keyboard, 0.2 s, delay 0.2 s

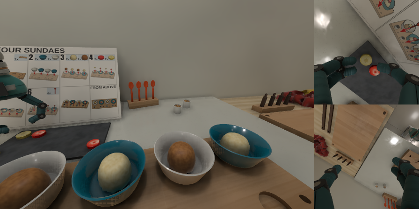R 452 -126 181, 12 97 23, -72 25 -65, 112, tips 0 -65 145, 12 64 147, -12 63 147. L -395 182 277, 1 100 0, 53 0 85, 39, tips 0 29 130, 12 -27 130, -12 -27 131. Base. Head -13 22. Camera 221, 0 37 93, 100 0 0

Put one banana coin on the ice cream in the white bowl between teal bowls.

L> f9
